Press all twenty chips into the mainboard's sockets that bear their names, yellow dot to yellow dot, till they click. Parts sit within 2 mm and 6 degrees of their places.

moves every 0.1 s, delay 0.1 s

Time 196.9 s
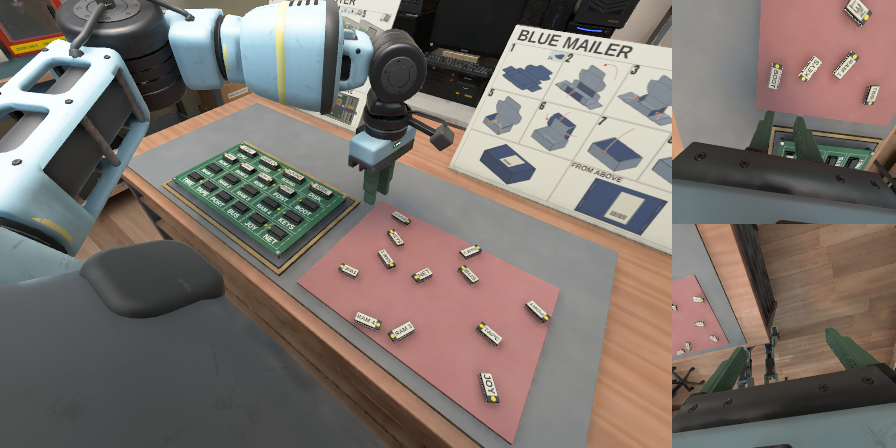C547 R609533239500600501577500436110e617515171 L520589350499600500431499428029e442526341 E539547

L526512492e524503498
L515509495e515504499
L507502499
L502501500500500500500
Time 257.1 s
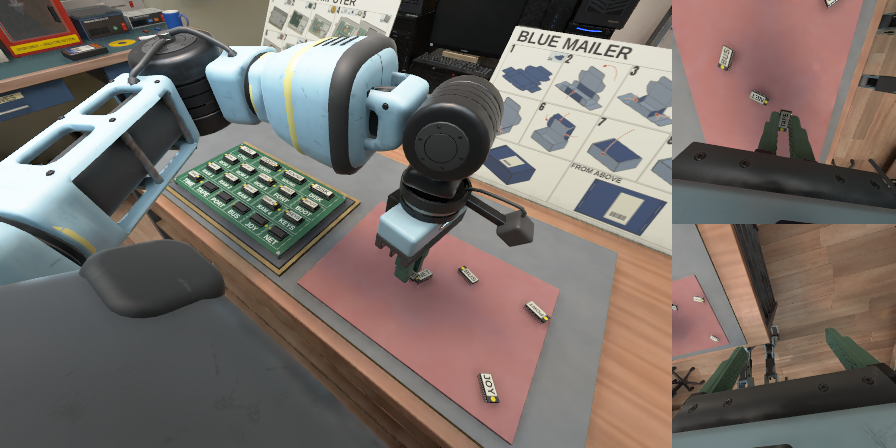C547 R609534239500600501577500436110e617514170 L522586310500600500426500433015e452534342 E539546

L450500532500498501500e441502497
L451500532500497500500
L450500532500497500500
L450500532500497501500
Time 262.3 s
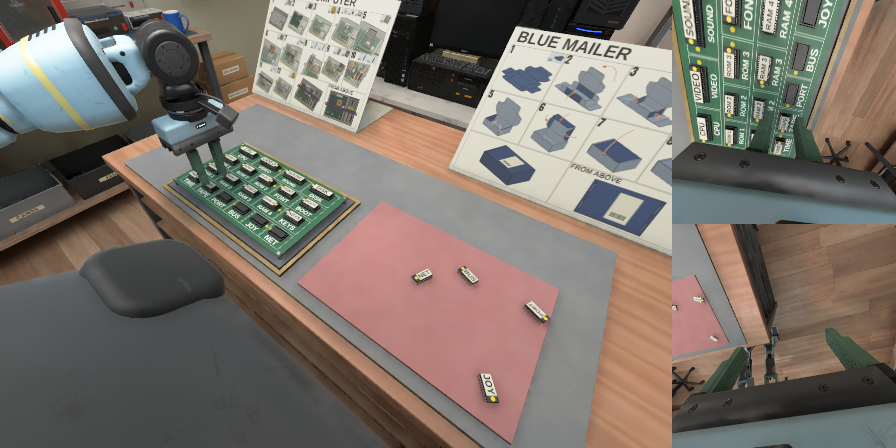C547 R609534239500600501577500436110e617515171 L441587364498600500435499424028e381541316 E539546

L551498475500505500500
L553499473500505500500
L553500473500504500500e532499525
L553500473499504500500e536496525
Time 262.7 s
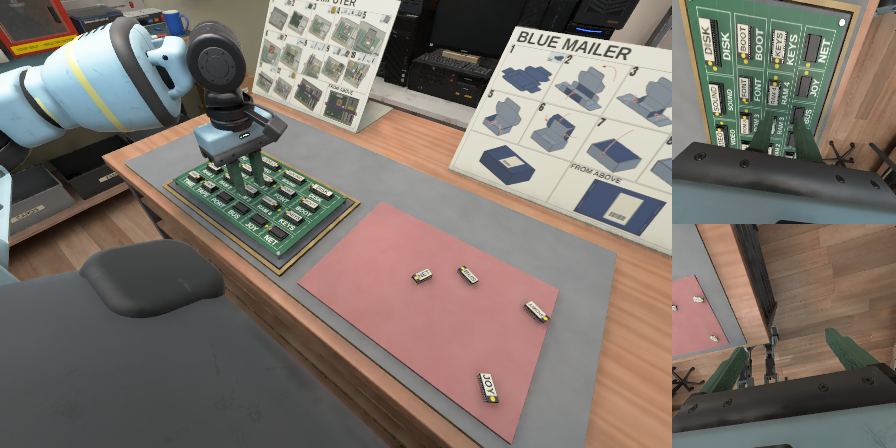C547 R609534239500600501577500436110e617515171 L463586353498600500430499429028e390542325 E539546

L553500473499505499500
L554500474500505499500
L554500474500505500500
L554500474500505500500
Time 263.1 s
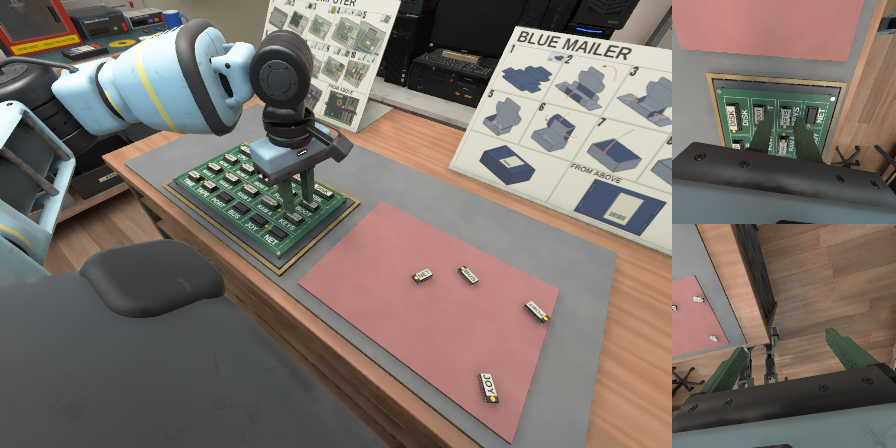C547 R609534239500600501577500436110e617515171 L486586342499600500425499434028e408541336 E539546

L554500473500504500500e554498515
L553500474500504499500e555495510
L553499474500505499500e556496506
L554499474500505499500e557497502
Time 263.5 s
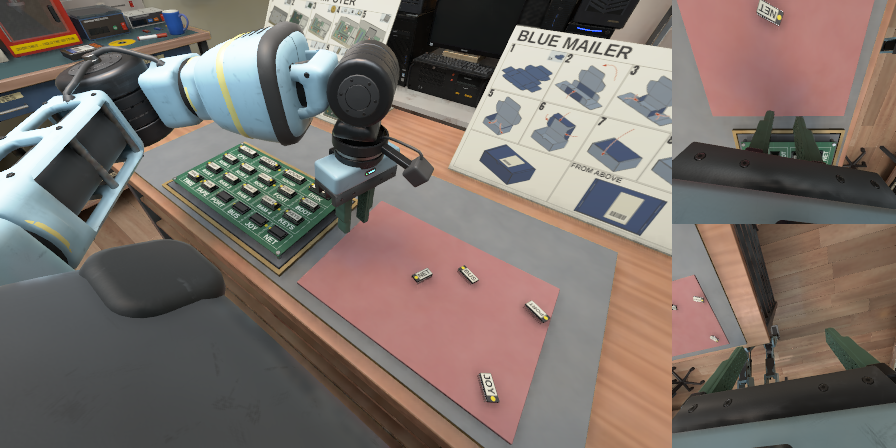C547 R609534239500600501577500436110e617515171 L510586330499600500421499439028e432540342 E539546

L554501473500505500500
L554500473500505500500
L554500473500504500500
L554500474500504499500e554498485
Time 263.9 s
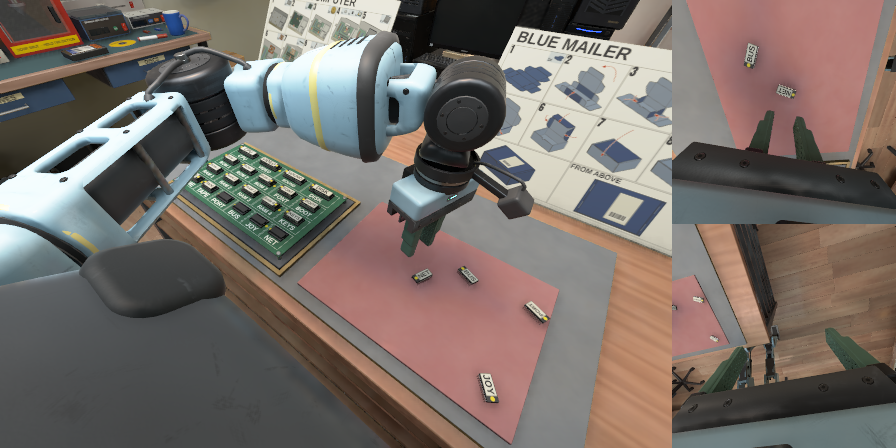C547 R609534239500600501577500436110e617515171 L533586319498600500417499445028e458539341 E539546

L554501474500505499500e554497480
L554505474500505499500e553500476
L553510475500505499500e549502473
L546514478500504499500
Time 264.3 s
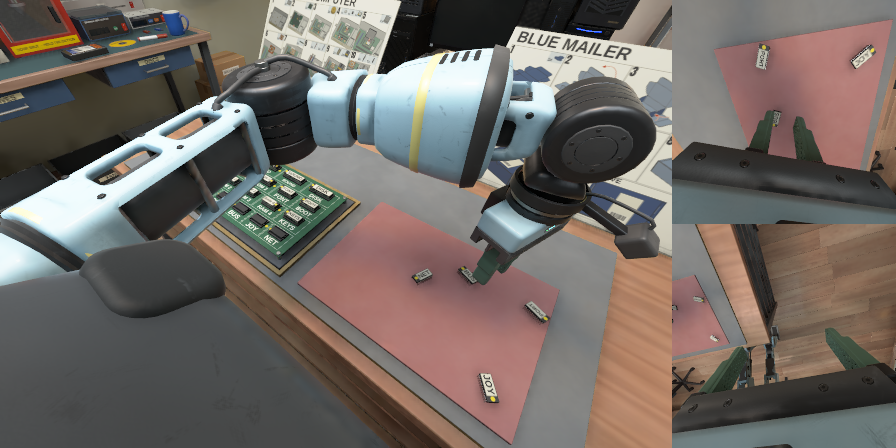C547 R609534239500600501577500436110e617514171 L556588307499600500413499451028e482539332 E539546

L539514481500503499500
L526513488500502500500
L516509493
L507504498500501499500
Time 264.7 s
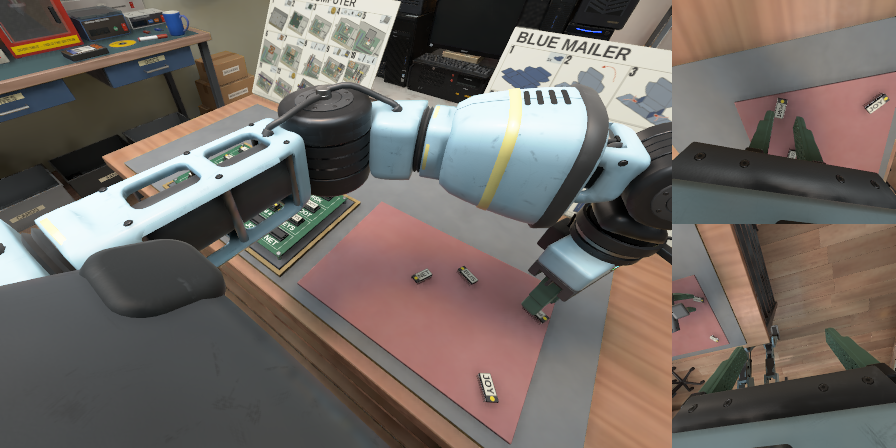C547 R610534239500600501577500436110e617515171 L571593300498600500411498454028e497542322 E539546

hold
L500500501
hold
L500501500
L501505500
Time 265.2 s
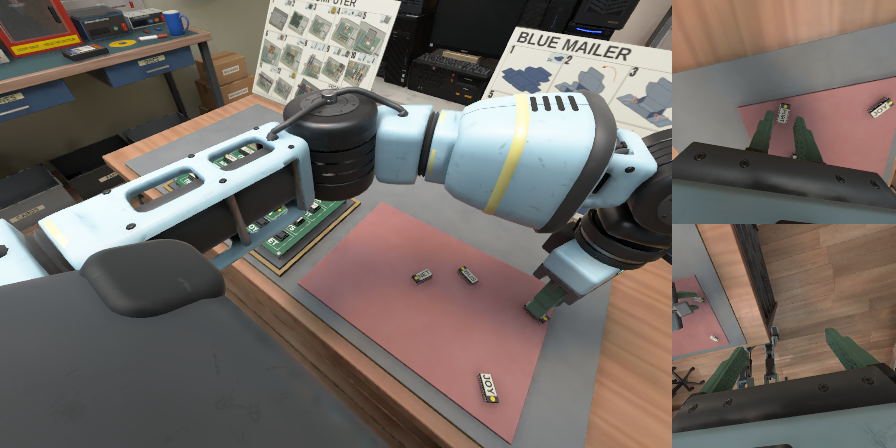C547 R610534239500600501577500436110e617515170 L572594300499600500411499455028e499542320 E539546

L501509499
L501511499
L500510500
L500507501
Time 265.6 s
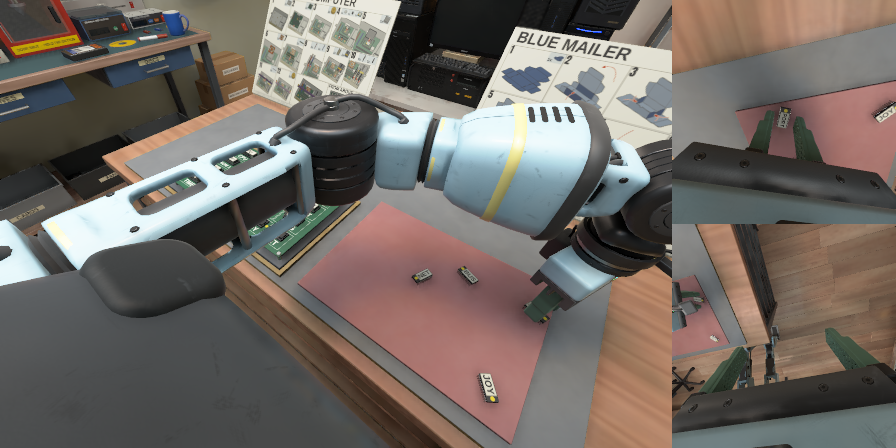C547 R610534239500600501577500436110e617515170 L573597299499600500411499455028e499544320 E539546

L500503500500499500481
hold
hold
hold
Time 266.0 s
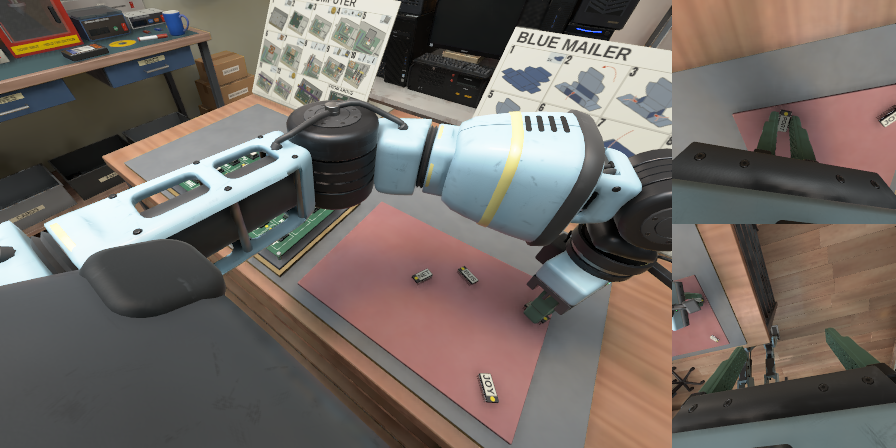C547 R610534239500600501577500436110e617515170 L573599299499600500411499454016e499545320 E539546

L500499500
L500492500500501500493
L499485501500500500500
L495479503500496500500e496486504
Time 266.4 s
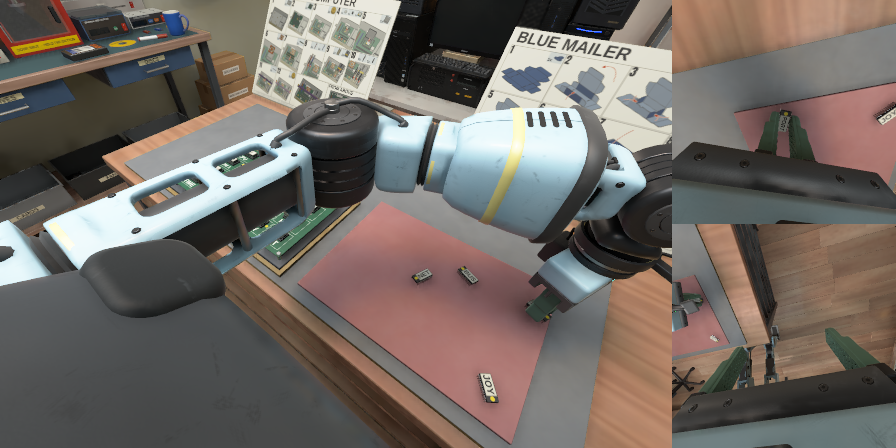C547 R610534239500600501577500436110e617515170 L573597299499600500411499455015e499544320 E539546

L488478506500490500500
L477481511500482500500
L465486516500474500500
L454492521500465500500
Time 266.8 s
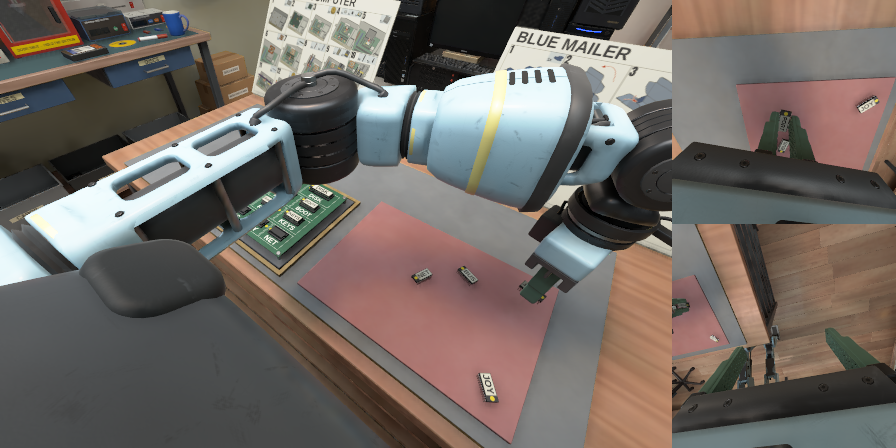C547 R609534239500600501577500436110e617515171 L565588303500600500422500438015e494539324 E539546

L448497524500459500500e450497529
L445500526500456501500
L444500526500456501500
L444500526500456500500
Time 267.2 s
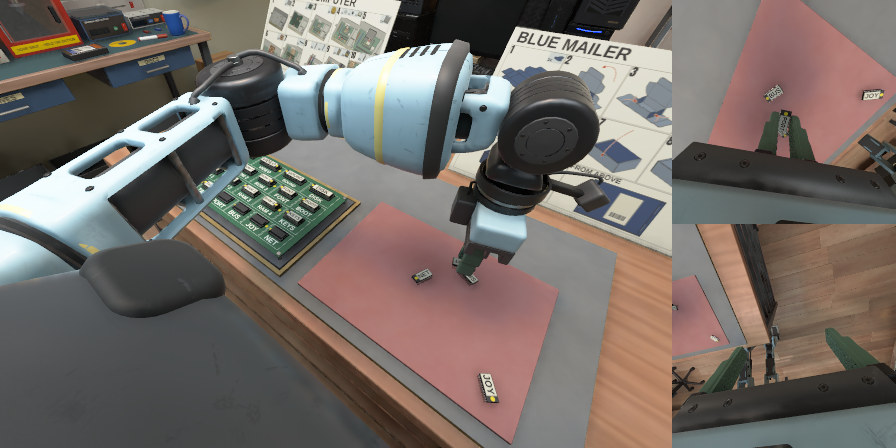C547 R610534239500600501577500436110e617515170 L543587313500600501471500404015e474539336 E539546

L444500526500456500500
L445501526499456501500e440500509
L445501526499456501500e440500504
L445500526500456500500e439501499
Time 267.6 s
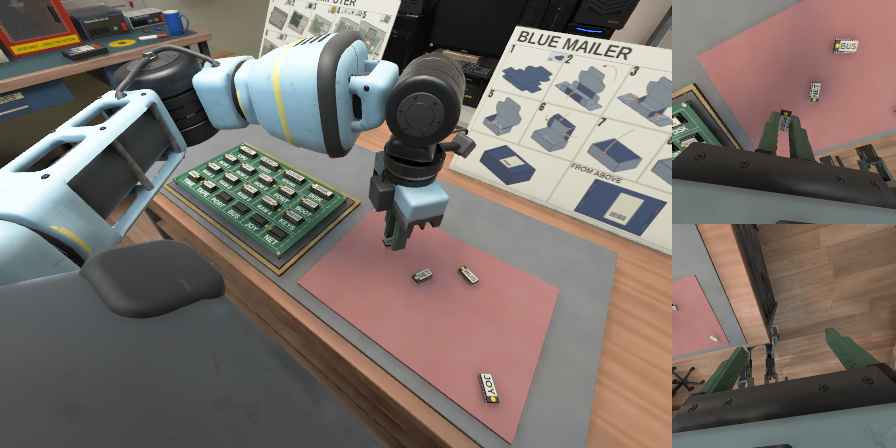C547 R609534239500600501577500436110e617514170 L519586324500600500536500407015e448539342 E539546

L445500525500456500500e440500494
L445501525500456501500e442501490
L446500526500456501500e445502486
L446500526500456500500e445501481
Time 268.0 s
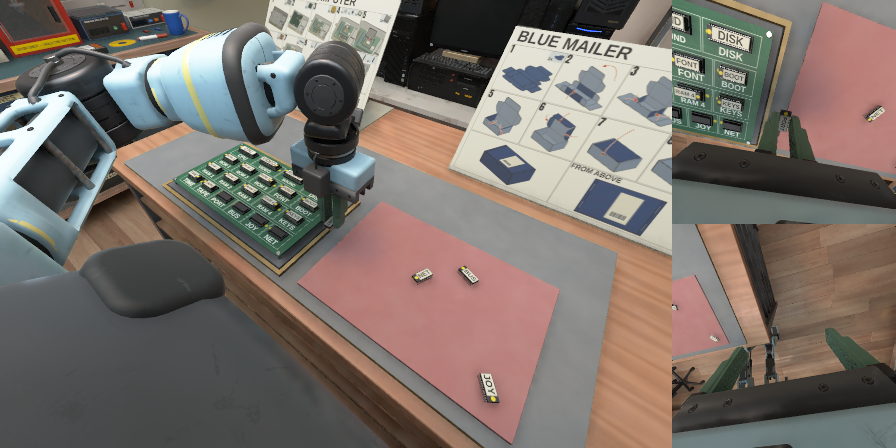C547 R609534239500600501577500436110e617515170 L495586336500600500586500448015e422539340 E539546

L446500526500456500500
L445500526500456500500
L445502525500456501500
L446504526500457501500
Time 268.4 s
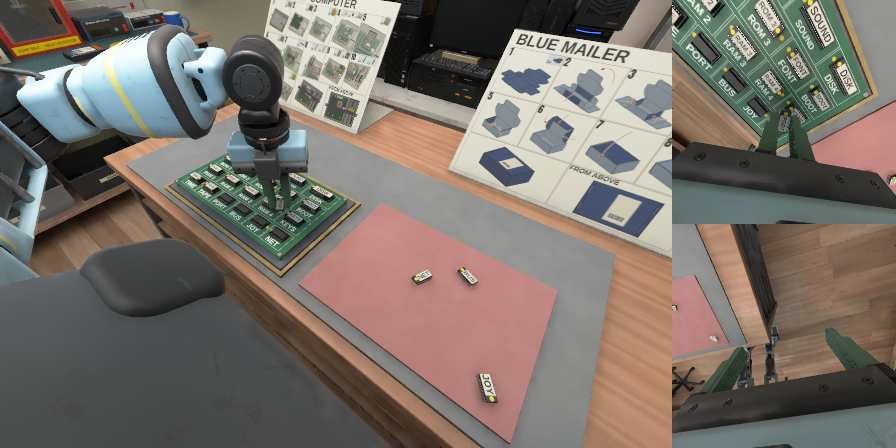C547 R610535239500600501577500436110e617515170 L471588347500600500599500512015e400541331 E539546

L448507525500458500500
L453509522501462500500
L461510519501469500500
L474508513500479500500e488504488
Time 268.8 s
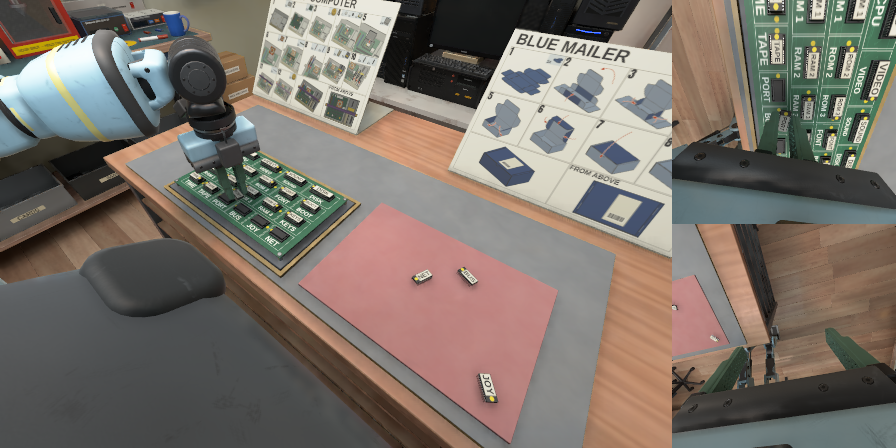C547 R610535239500600501577500436110e617515170 L450591357499600500575500566015e385542320 E539546

L484505508500487500500
L493502504500494500500
hold
L500501500500500501500
